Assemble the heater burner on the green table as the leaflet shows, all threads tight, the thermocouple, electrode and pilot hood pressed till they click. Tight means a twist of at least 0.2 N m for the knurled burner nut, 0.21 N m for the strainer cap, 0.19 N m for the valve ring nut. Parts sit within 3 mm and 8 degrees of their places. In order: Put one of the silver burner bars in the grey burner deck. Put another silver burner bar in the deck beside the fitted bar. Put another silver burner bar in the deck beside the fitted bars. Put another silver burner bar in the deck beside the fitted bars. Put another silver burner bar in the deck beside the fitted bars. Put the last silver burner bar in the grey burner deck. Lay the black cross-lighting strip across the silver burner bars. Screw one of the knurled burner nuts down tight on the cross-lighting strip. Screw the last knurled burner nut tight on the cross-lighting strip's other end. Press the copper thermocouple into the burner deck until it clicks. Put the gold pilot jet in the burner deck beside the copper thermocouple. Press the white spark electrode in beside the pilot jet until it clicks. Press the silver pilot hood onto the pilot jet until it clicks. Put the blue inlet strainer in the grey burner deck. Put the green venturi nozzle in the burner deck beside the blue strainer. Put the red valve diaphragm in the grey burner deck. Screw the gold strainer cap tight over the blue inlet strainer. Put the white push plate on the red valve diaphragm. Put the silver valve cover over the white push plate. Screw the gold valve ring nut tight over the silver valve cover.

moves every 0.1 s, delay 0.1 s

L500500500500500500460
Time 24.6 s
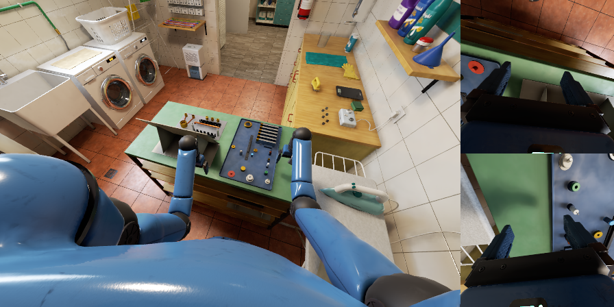C555 R582685362500600500403500522094e568635284 L459685350500600500403500522094e455650273

R500499499 L500500499500499500460
R501498498501500500500 L501500499500498500460
R505496494503501499500 L502500497500494500500
R509491488506502499500 L504500494500489500500
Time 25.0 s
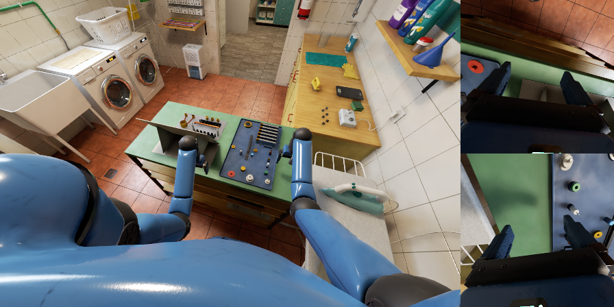C555 R582685361500600501403500522094e568635283 L459685350500600500402500520087e455650273

R512485478508503498500 L507501490500482500460
R515479468511503497500 L509501487500475500460
R515473460513504497500 L509501485500471500470
R513467453513505496500 L509501484500469500500
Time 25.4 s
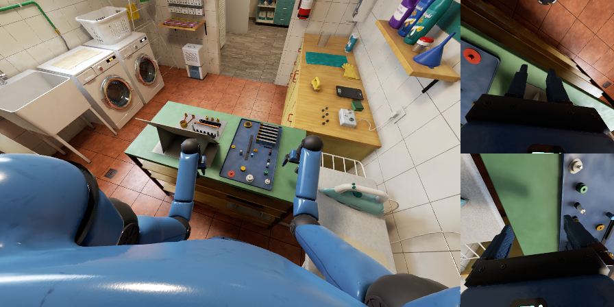C555 R588677350504599516404500527094e568643270 L462686345500600500401500488030e455651270

R509464449513505496500 L509501483500467500500
R506462447513504496500 L509501483500467500500
R503465452510503496500 L509501484500467500500
R500471460508503496500 L508501484500467500500
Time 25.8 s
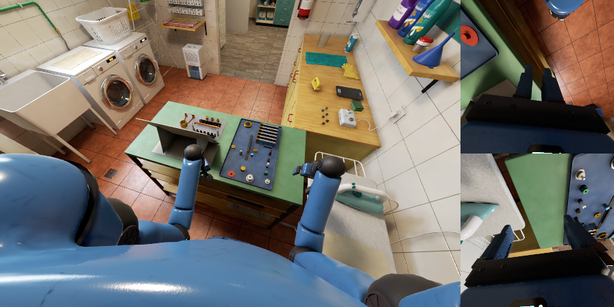C555 R592663331510594533405499532094e564650248 L466686339500600500415500448021e455652263

R499481472505502497500 L508501484500468499500
R500490486502501499500 L507500485500470499500
R500496495 L506500487500475500500
R500499499500501500500 L504500491500480500500
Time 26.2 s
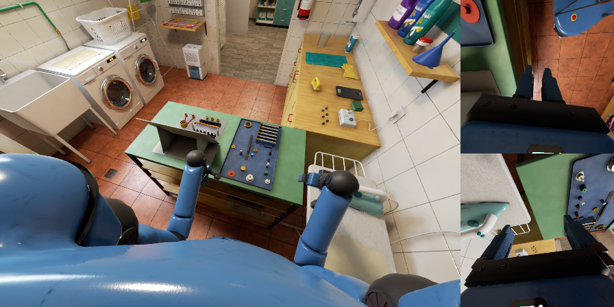C555 R592654319515590541406500535094e561652238 L469686331500600500453500412021e454652257

L502500494500487500500
R500500500 L501500497500493500500
L501500498
hold
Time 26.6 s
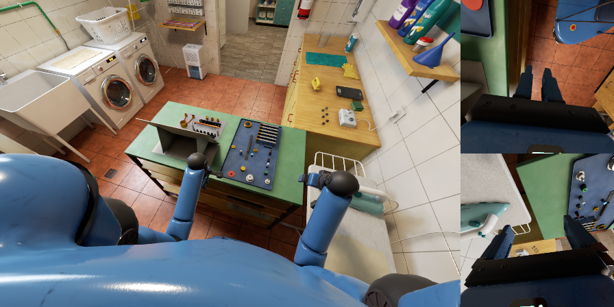C555 R592654318515590541407500536094e561652237 L470687329500600500469500405021e453652254

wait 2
B500501500
B500504500
B500508500
B500511499
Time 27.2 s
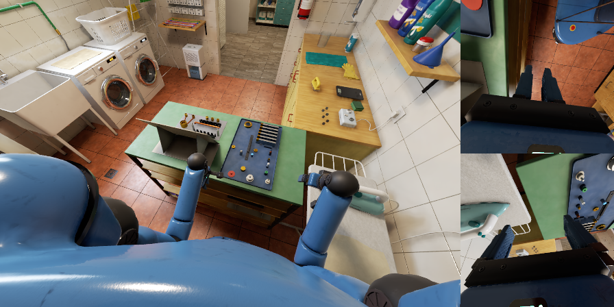C555 R592654318515590541407500536094e560652237 L470687329500600500469500405021e453652254

B500515499
B500519499
B500523499
B500526499
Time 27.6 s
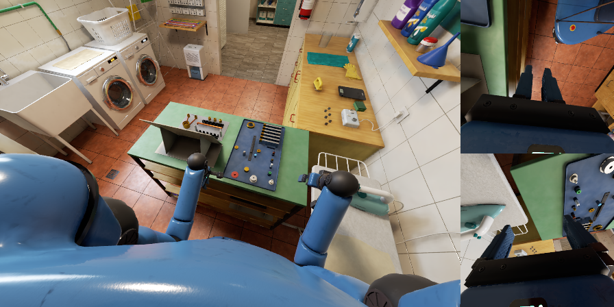C555 R592654318515590541407500536094e560652237 L470687329500600500469500405021e453652254

B500530499
B500533499
B500536498
B500539498
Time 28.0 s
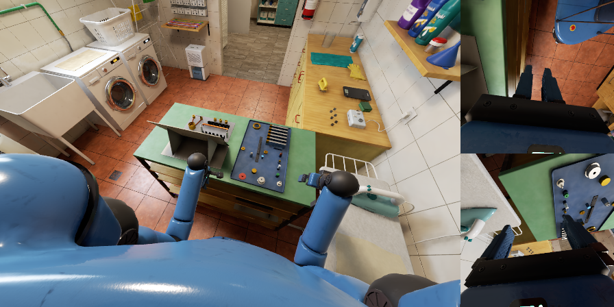C555 R592654318515590541407500536094e560652237 L470687329500600500469500405021e453652254

B499542498
B499545498
B500547498
B500550498
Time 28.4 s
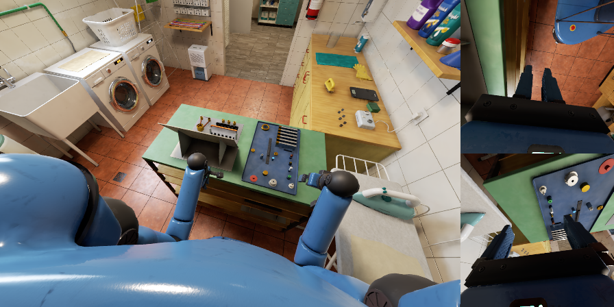C555 R592654318515590541407500536094e561652237 L470687329500600500469500405021e453652254

B500552498
B500554497
B500556497
B500558498
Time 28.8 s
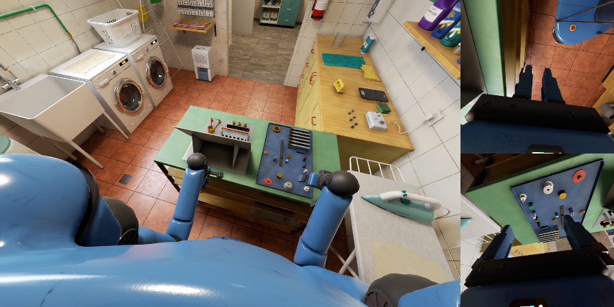C555 R592654318515590541407500536094e561652237 L470687329500600500469500405021e453652254

B500559498
L499500500 B500560497
B500561497
B500562497
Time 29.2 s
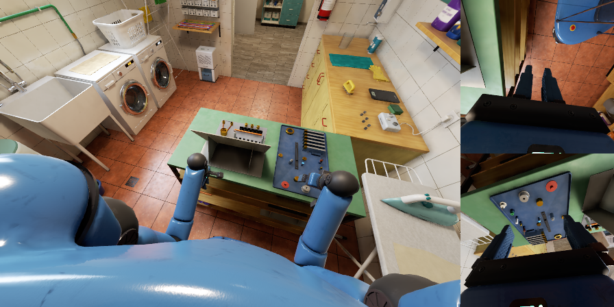C555 R592654318515590541407500536094e561652237 L470687329500600500469500405021e453652254

B499562497
B499563497
B500563498
B500563498
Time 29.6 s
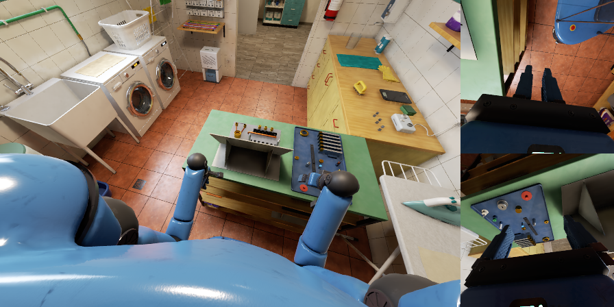C555 R592654318515590541407500536094e561652237 L470687329500600500469500405021e453652254

B500562497
B500562497
B500560497
B500559497
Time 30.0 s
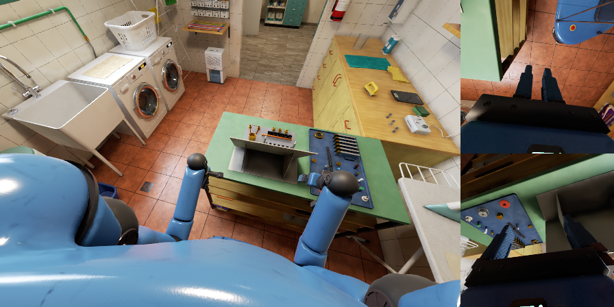C555 R592654318515590541407500536094e561652237 L470687329500600500469500405021e454652254

B500558497
B500557498
B500555498
B500553498
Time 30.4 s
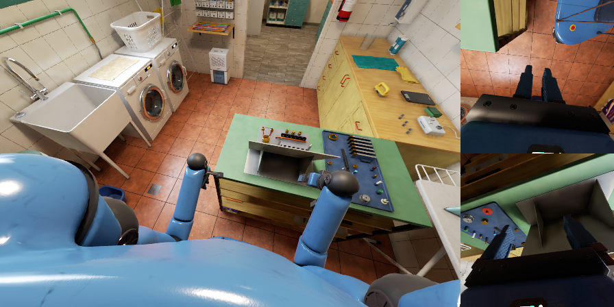C555 R592654318515590541407500536094e561652237 L470687329500600500469500405021e453652254

B499551497
B499548498
B500546498
B500543498
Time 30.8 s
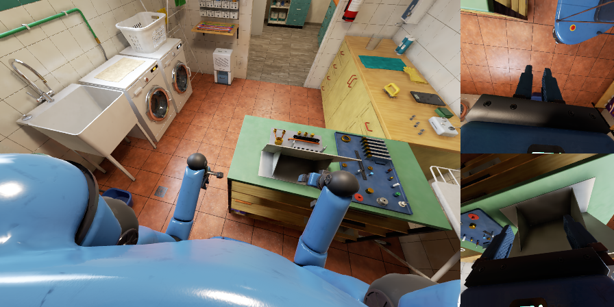C555 R592654318515590540407500536094e561652237 L471687329500600500469500405021e454652254

B500540498
B500537498
B500534498
B500531499
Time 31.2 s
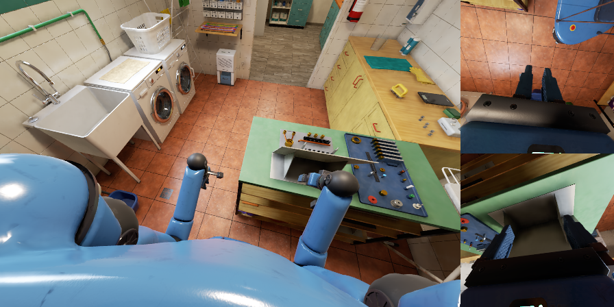C555 R592653318515590541407500536094e561652237 L471687329500600500469500405021e454652254

R501500499 B500528499
B500524499
B500520499
B500517499
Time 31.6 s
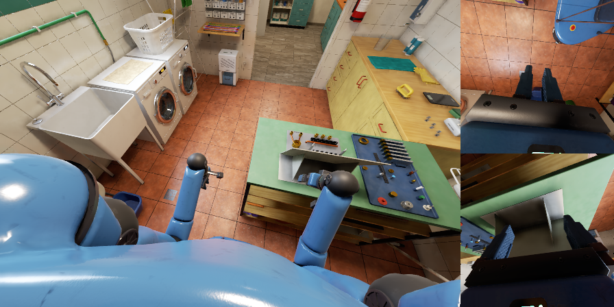C555 R592653318515590541407500536094e561652237 L471687329500600500469500405021e454652254

B500513499
B500509500
B500505500
B500503499
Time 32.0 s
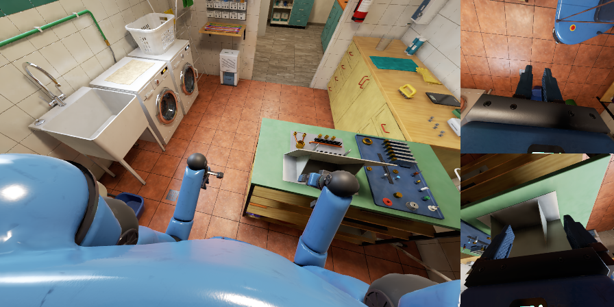C555 R592653318515590541407500536094e561652237 L471687329500600500469500405021e454652254

B500503497
B500507492
B500512486
B500517481
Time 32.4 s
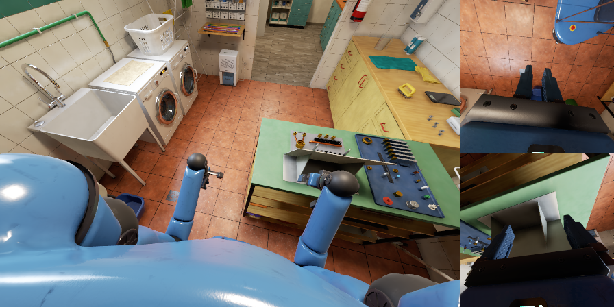C555 R591654318515590541407499536094e560652237 L470687329500600500469500405021e452652254

B500521476
B501525471
B501529466
B501532461
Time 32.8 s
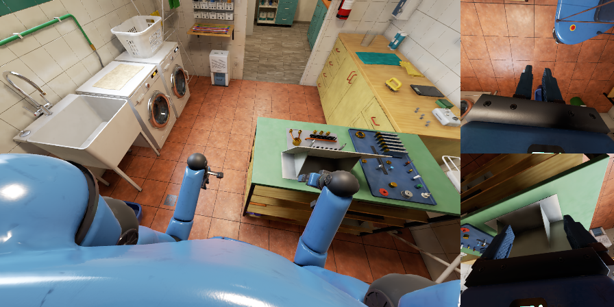C555 R592654318515590541407500536094e561652237 L470687329500600500469500405021e453652254

B501536456
B502540452
B502544449
B503547445
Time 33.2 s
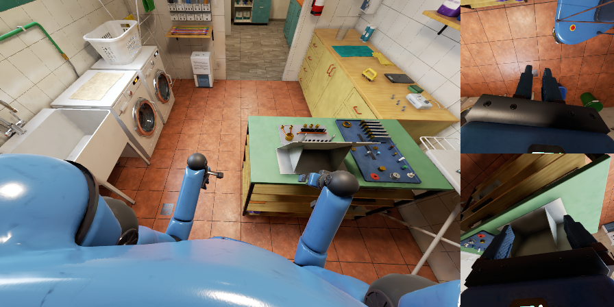C555 R591654318515590541407499536094e560652237 L470687329500600500469500405021e452652254

B503550441
B503552439
B503554436
B504556433
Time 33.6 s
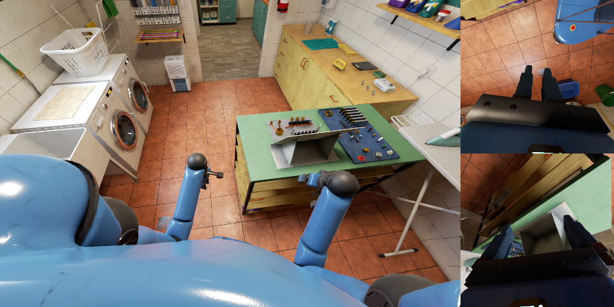C555 R592654318515590541407500536094e561652237 L470687329500600500469500405021e453652254

B504558431
B504560430
B503561429
B504561428
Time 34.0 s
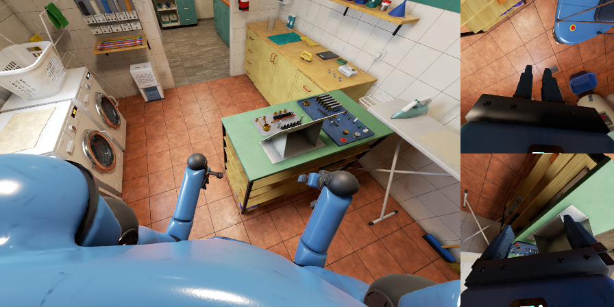C555 R592654318515590541407500536094e560652237 L470687329500600500469500405021e453652254

B504562427
B504562427
B504561427
B505560428
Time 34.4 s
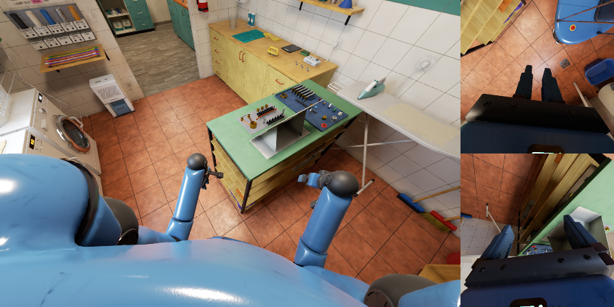C555 R592654318515590541407500536094e561652237 L470687329500600500469500405021e453652254

B504560429
B503559431
B503557433
B504555435
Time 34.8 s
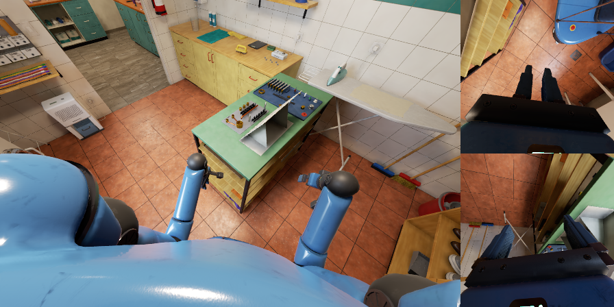C555 R592654318515590541407500536094e558652236 L470687329500600500469500405021e451652256

B503553437
B503550440
B503548443
B502545447
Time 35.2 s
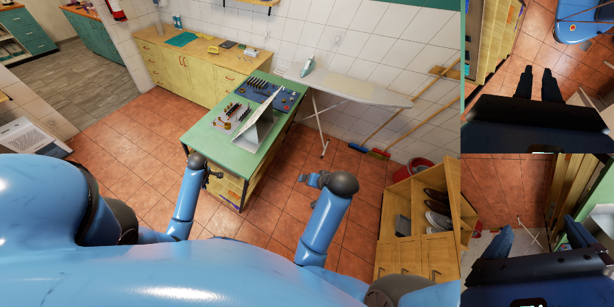C555 R592653318515590541407500536094e561652237 L471687329500600500469500405021e454652254

B501542451
B502538455
B502534459
B501530464
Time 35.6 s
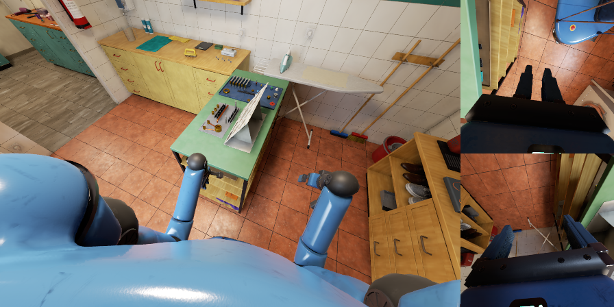C555 R592653318515590541407500536094e561652237 L471687329500600500469500405021e454652254

B500527469
B500522474
B500518479
B500514484
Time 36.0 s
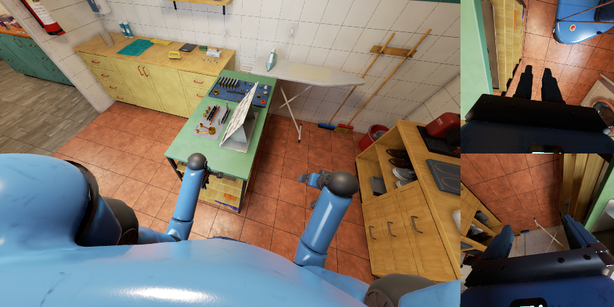C555 R592654318515590541407500536094e560652236 L470687329500600500469500405021e453652254

B500509489
B500504494
B500503499
B500506500
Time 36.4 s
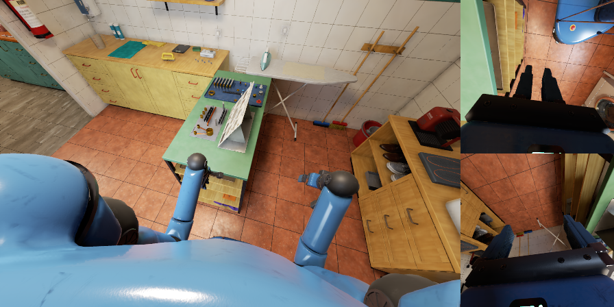C555 R592653318516590541407500536094e562652237 L471687329500600500469500405021e454652254

B500510500
B500516500
B500522501
B500527500
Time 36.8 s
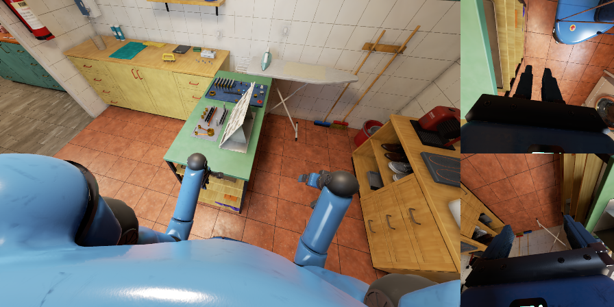C555 R591654318515590541407499536094e559652237 L470686329500600500469500405021e452652254

B499532500
B499537500
B499540500
B499544500
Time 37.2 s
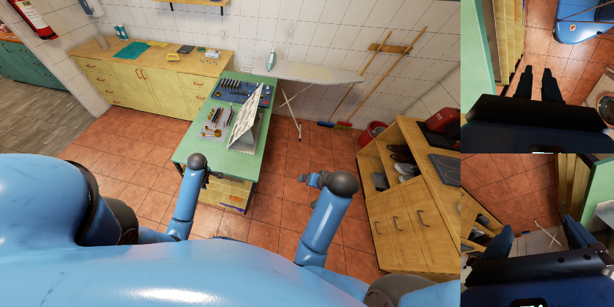C555 R592654318515590541407500536094e560652237 L470687329500600500469500405021e453652254

B499548500
B500551499
B500554499
B499556500
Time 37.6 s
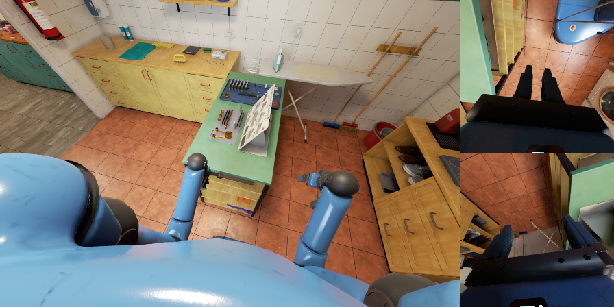C555 R592654318515590541407500536094e560652237 L470687329500600500469500405021e453652254

B499558500
B499560500
B499560500
B499560500
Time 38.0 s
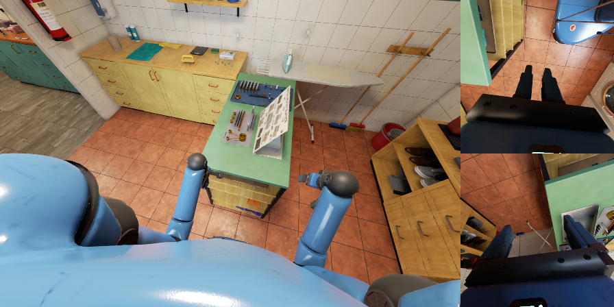C555 R592654318515590541407500536094e557652238 L470687329500600500469500405021e450652255

B499560500
B499560500
B499559499
B499558499
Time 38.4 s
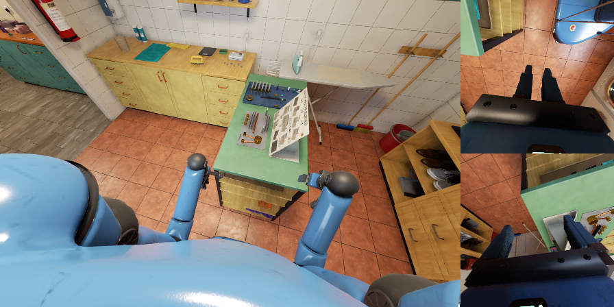C555 R592654318515590541407500536094e561652237 L470687329500600500469500405021e453652254

B499555500
B499552500
B499549500
B499545500
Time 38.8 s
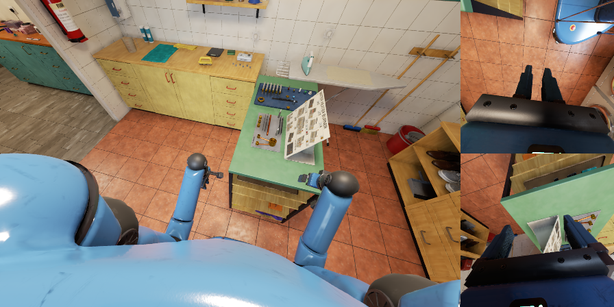C555 R592653318516590541407500536094e562652237 L471687329500600500469500405021e454652254

B499542500
B500538500
B500534500
B499528500
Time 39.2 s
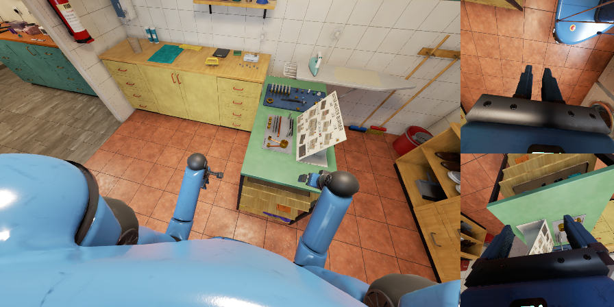C555 R592654318515590541407500536094e561652237 L470687329500600500469500405021e454652254

B499523500
B500518500
B500513500
B500508500
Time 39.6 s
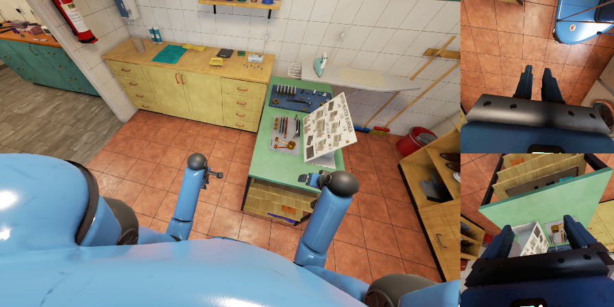C555 R592653318516590541407500536094e562652237 L471687329500600500469500405021e454652254

B500503499
B500503497
B500507492
B500512487
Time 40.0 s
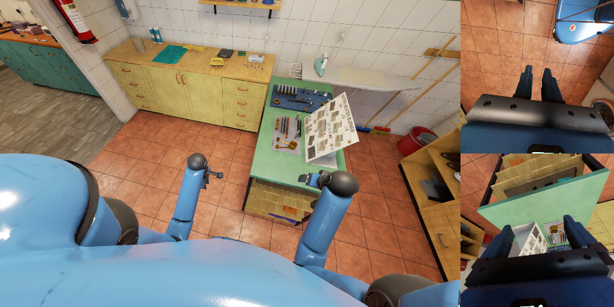C555 R592654318515590541407500536094e561652237 L470687329500600500469500405021e453652254

B500516482
B500520477
B501524472
B501528468
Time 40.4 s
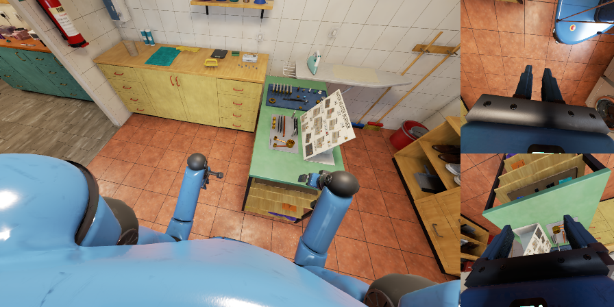C555 R592654318515590541407500536094e561652237 L470687329500600500469500405021e453652254

B501532464
B501535460
B502539455
B502543451
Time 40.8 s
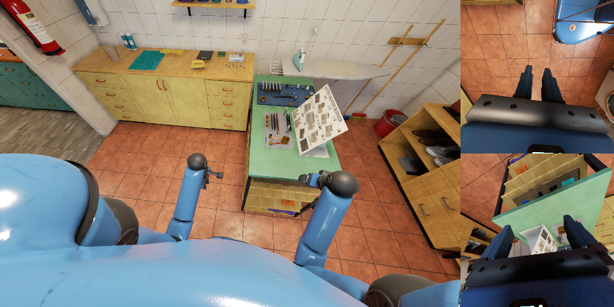C555 R592654318515590541407500536094e559652237 L470687329500600500469500405021e451652255

B502546448
B502548445
B503551442
B503554438
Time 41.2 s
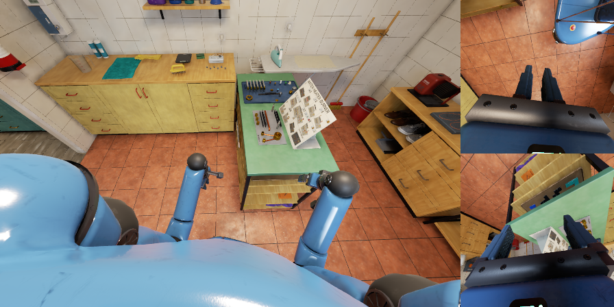C555 R592654318515590541407500536094e561652237 L470687329500600500469500405021e453652254

B504556436
B504557434
B504558433
B503560431
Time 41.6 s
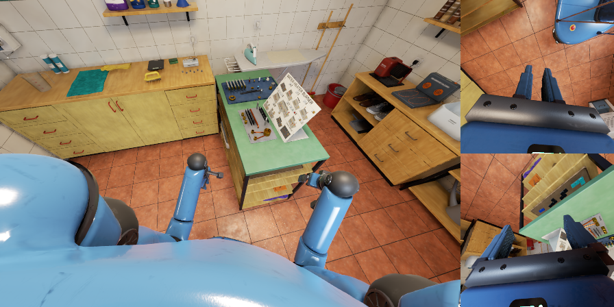C555 R592654318515590541407500536094e561652237 L470687329500600500469500405021e453652254

B504561430
B504562429
B504562429
B504562429
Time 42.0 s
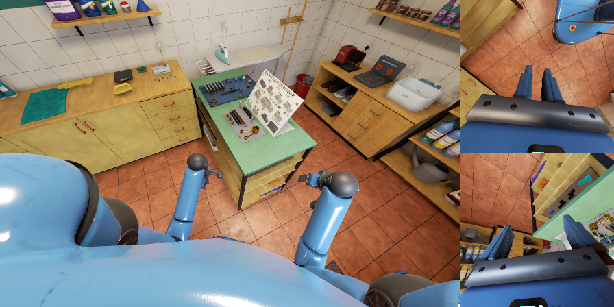C555 R592653318515590541407500536094e561652237 L470687329500600500469500405021e453652255

B504561430
B504561430
B504560431
B504558433
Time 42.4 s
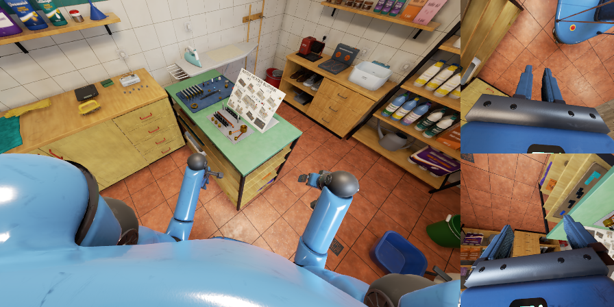C555 R592654318515590541407500536094e561652237 L470687329500600500469500405021e453652254

B504557434
B503556436
B503553439
B502551442
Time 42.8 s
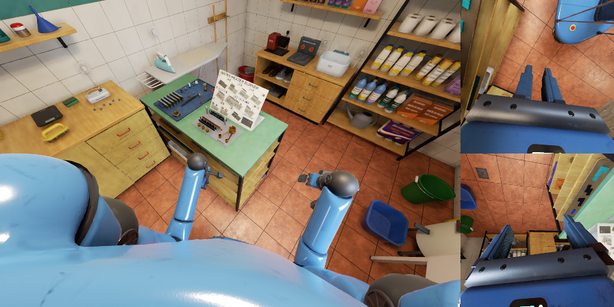C555 R592654318515590541407500536094e561652237 L470687329500600500469500405021e454652254

B502548445
B502546448
B502542451
B502539455
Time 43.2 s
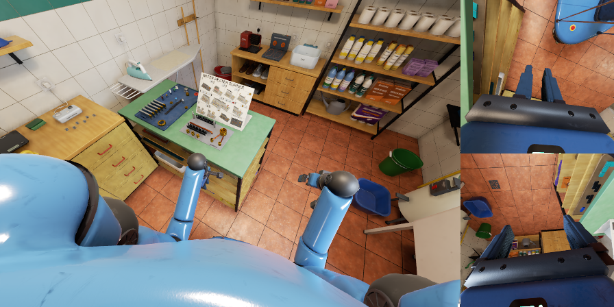C555 R592653318515590541407500536094e561652237 L471687329500600500469500405021e454652254

B502536459
B501532464
B500528468
B500524473
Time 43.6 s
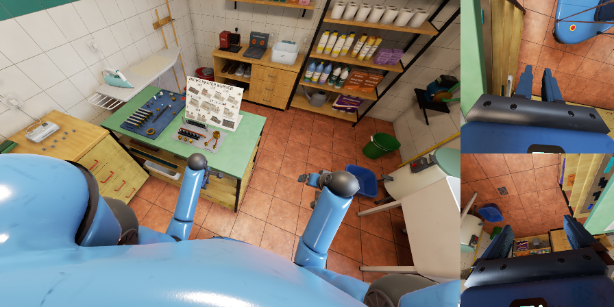C555 R592654318515590541407500536094e561652237 L471687329500600500469500405021e454652254

B501520477
B501515482
B500511487
B500507492
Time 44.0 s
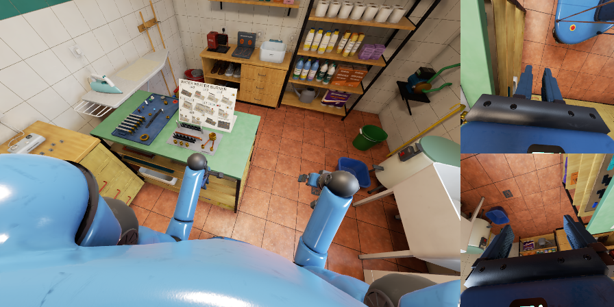C555 R592653318515590541407500536094e561652237 L471687329500600500469500405021e454652254

hold
B500504499
B499512499
B499521497
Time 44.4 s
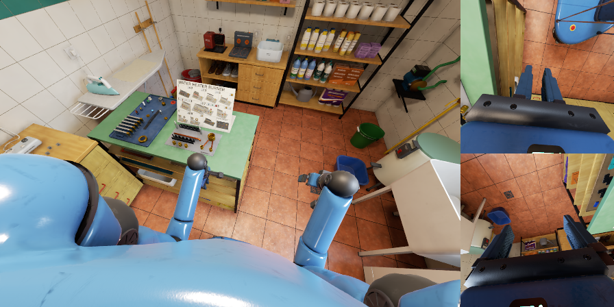C555 R592654318515590541407500536094e561652237 L470687329500600500469500405021e453652254

B500528496
B500536495
B500542494
B500547493
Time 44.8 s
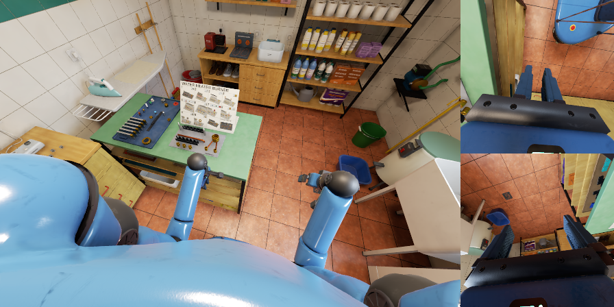C555 R592654318515590541407499536094e560652237 L470687329500600500469500405021e453652254

B500551493
B499555492
B499556491
B500557491
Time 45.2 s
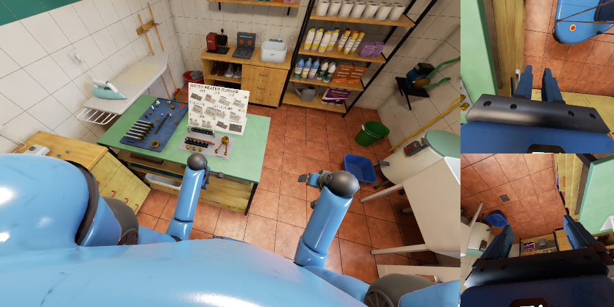C555 R591654318515590541407499536094e560652237 L470687329500600500469500405021e453652254

B500556492
B500554493
B500551493
B500546493
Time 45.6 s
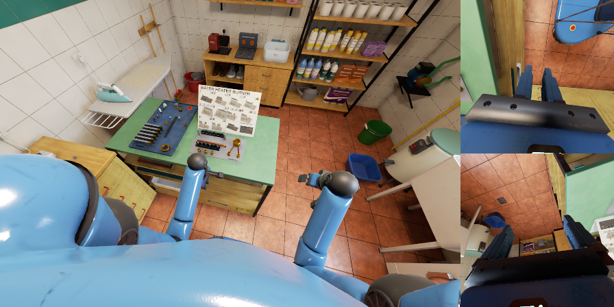C555 R592653318516590541407500536094e562652237 L471687329500600500469500405021e454652254

B499540494
B499534495
B500527496
B500518497
